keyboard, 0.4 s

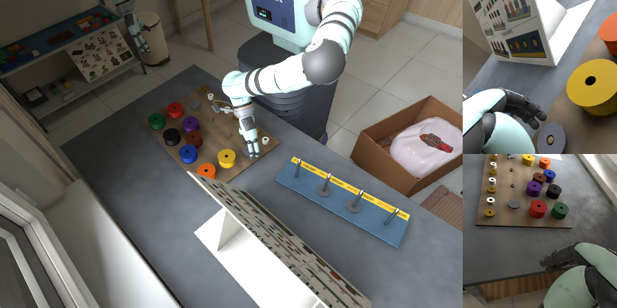R -364 599 1020, 30 89 33, 2 34 -94, 81, tips 13 -10 103, 18 89 104, 3 90 105. L 5 731 571, 0 100 0, -39 0 92, 50, tips 12 -8 105, 20 -71 105, 5 -70 105. Base. Camera 1500, -6 80 60, 100 7 0

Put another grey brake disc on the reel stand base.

L> f4 x4 thumb 0 -3 0 index 0 3 0 middle 0 3 0
